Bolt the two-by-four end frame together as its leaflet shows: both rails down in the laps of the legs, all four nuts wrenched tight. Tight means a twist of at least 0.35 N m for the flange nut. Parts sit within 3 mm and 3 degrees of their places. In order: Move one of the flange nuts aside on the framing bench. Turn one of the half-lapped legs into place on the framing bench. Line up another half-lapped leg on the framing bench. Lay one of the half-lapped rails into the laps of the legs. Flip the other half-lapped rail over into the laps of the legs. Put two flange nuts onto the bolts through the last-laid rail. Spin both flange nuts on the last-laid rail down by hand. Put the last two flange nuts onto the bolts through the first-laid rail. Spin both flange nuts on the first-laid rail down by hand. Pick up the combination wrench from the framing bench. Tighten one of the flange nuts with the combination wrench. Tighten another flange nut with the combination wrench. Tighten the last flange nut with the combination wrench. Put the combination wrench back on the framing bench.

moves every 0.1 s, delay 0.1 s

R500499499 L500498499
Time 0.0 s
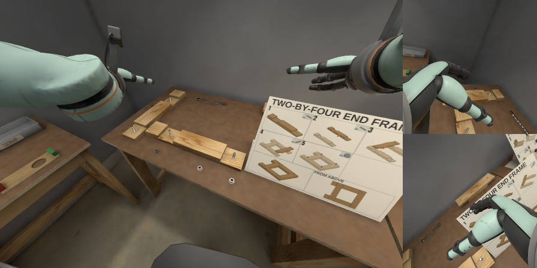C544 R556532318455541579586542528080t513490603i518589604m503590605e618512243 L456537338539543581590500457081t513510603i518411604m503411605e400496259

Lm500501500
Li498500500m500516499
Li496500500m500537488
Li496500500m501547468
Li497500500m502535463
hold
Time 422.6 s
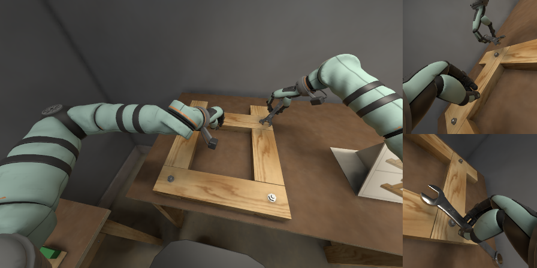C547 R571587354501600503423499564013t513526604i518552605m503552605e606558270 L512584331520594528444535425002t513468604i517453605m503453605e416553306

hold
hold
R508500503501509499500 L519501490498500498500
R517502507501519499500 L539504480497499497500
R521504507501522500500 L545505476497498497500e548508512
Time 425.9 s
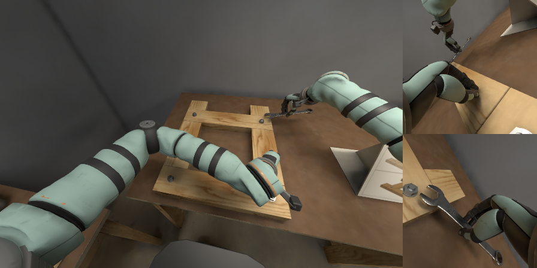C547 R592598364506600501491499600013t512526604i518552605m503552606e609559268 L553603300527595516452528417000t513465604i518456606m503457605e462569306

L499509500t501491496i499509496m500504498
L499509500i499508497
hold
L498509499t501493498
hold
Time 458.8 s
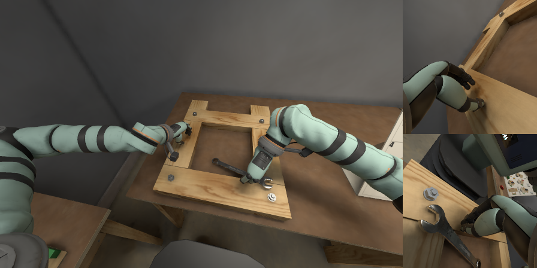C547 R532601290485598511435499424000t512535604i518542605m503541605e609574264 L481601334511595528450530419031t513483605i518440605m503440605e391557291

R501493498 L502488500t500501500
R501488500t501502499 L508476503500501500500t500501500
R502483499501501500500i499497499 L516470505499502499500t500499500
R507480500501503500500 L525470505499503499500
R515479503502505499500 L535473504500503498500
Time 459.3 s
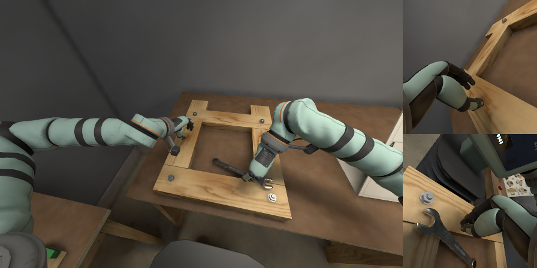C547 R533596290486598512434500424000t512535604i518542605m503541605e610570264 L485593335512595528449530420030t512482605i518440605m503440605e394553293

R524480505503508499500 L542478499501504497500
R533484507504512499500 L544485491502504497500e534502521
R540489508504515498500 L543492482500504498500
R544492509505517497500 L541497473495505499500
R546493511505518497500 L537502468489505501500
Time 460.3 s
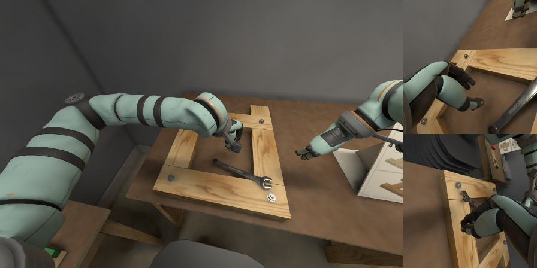C547 R575585301503596528405512470000t512535604i518542605m503541605e629557237 L525588313509599492435500424029t513481605i518440605m503440605e432549311

R526499507502511499500 L516512474477505509500
R517498504501507499500 L511511480482504507500
R509499502501504499500 L507510486488502505500
L503508492494501502500
L500504497
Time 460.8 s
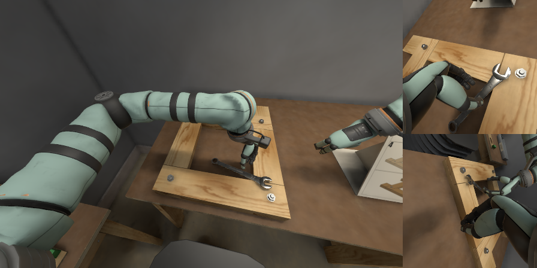C547 R588585304509595530402513488000t512535604i518542605m503541605e631555231 L533595299491589455432461437029t513481605i518440605m503440605e446550312

L499501499499500500500
hold
hold
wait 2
R498498498 L498498499
R498497497
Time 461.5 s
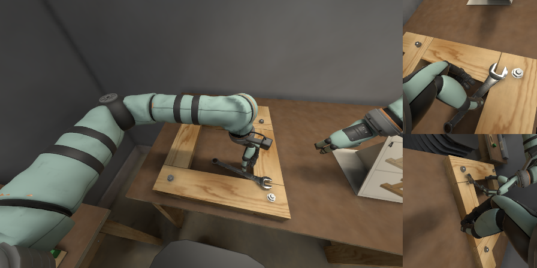C547 R589585304510595530402514488000t512535604i518542605m503541605e631555230 L533596298490588453432459439029t513481605i518440605m503440605e447551312

L498499500
hold
hold
L498499499503499499500t500497500i500502500m500502500
L496500499506497497500m501501500
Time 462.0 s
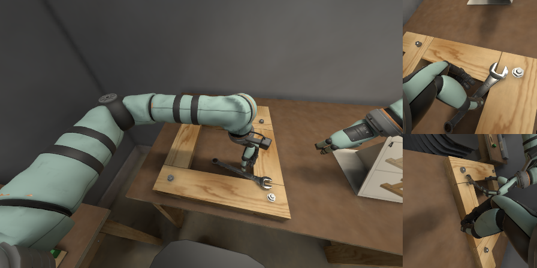C547 R588585304510595530402514488000t512535604i518542605m503541605e631554230 L533596299490588453432460438029t513481605i518440605m503440605e446551312

L494502500508495495500t501493499i500505499m501502500
L493503501511493493500t500499500i500501500m501500500
L493504500513492492500m500501500
L493505500513492492500
L493505500513493492500
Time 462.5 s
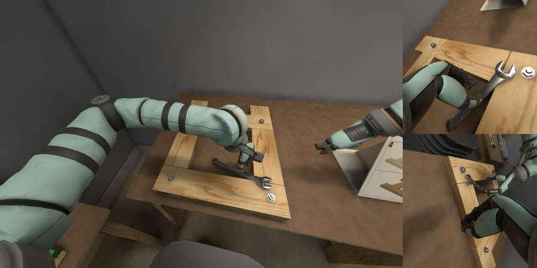C547 R588585304510595530402514488000t512535604i518542605m503541605e631554230 L531599300504595469436479426022t513478604i518443605m504441605e441552312

L494506500512494493500
L497508499508495495500
L499510498504497497500
L500510498
L501509498501500500500
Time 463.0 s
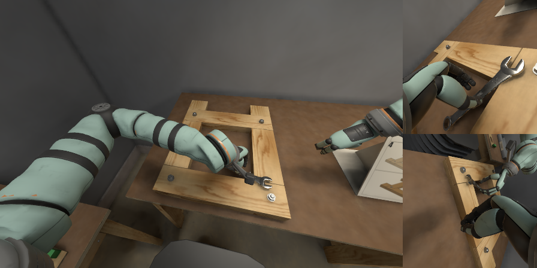C547 R588585304510595530402514488000t512535604i518542605m503541605e631554230 L530603301518598487443500418023t513478605i518443605m504442605e437558311

L500506498
L499502499
L499500499
hold
L499499499
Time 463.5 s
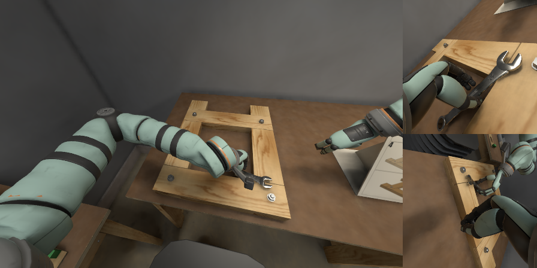C547 R588585304510595530402514488000t512535604i518542605m503541605e631554230 L530607300517598488443500418023t513478605i518443605m504442605e438561311

hold
Lt500497500i500503500m500502500
Lt500495500i500505500m500504500
Lt500495500i500506500m500504500
Lt500500499i500506500m500504500
Lt500501500i500501500m500504500
Lm500505500
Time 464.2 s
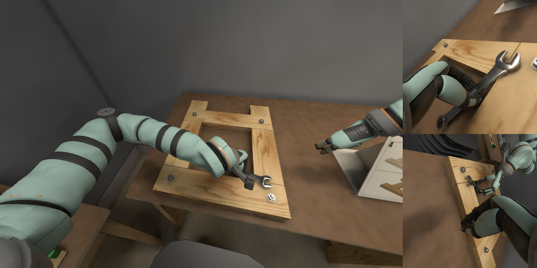C547 R588585304510595530402514488000t512535604i518542605m503541605e631554230 L530607300517598488443500418016t513476605i518447606m504446605e438561311

Lm500505500
Lt500496499i500504499m500500499
Lt501491498i500507498m500501499
Lt501486496i500510497m500502498
Lt501485496m500504499
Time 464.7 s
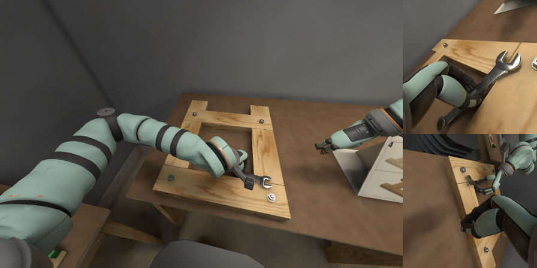C547 R588585304510595530402514488000t512535604i518542605m503541605e631554230 L530607300517598488443500418015t513477605i518449605m504449605e438561311

Li499510497
hold
Lm500504498
hold
hold
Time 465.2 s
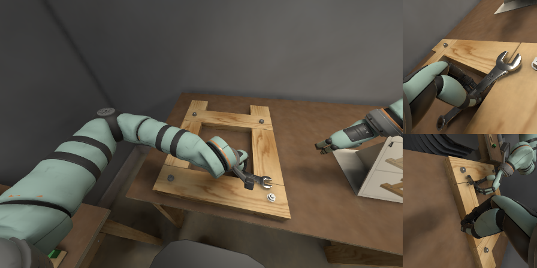C547 R588585304510595530402514488000t512535604i518542605m503541605e631554230 L530607300517598488443500418013t512475604i518450606m504449605e438561311

hold
hold
L499497499
L499495499
L499491499
L499487499501500501500
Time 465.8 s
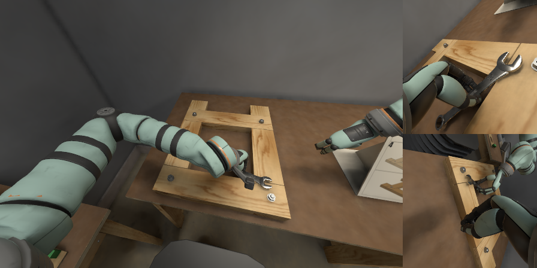C547 R588585304510595530402514488000t512535604i518542605m503541605e631554230 L530606300517598488443500418013t512475604i518450606m503449605e438560311

L499482499502500503500
L500478498504500506500
L500476498506500509500
Rt500503499i500498499 L500476498507500510500
L500480498506500508500
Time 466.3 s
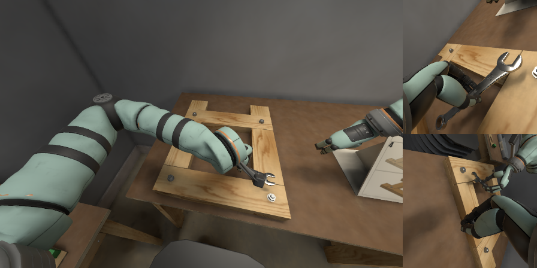C547 R588585304510595530402514488000t512535604i518542605m503541605e631554230 L530598300511599493443500418013t512475604i518450606m503449605e444549312

L500487498503500505500
L499493499501500503500
hold
hold
hold
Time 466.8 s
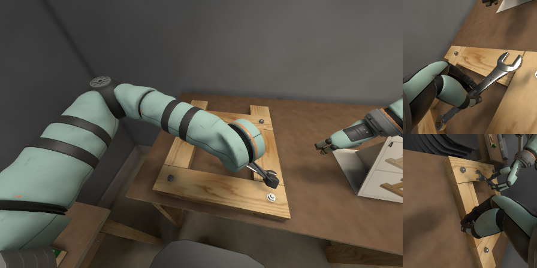C547 R588585304510595530402514488000t512535604i518542605m503541605e631554230 L530591300500600500444500417013t512475604i518450606m503449605e448541311

L500498504500501499500
Ri499497499 L501498510500503499500
L503498519500506500500
L505497528500508500500
Rt501503499i500497499 L506497535500509499500
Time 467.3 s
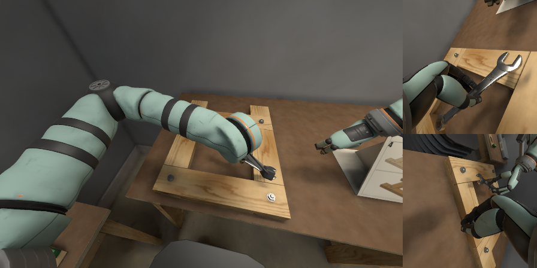C547 R588585304510595530402514488000t512535604i518542605m503541605e631554230 L531591304500600499441500420013t512475604i518450606m503449605e446544312

L506498538499510499500
L506500539499511499500
L507502539500511499500
L507504539500510499500
L506506537500510499500t503486496
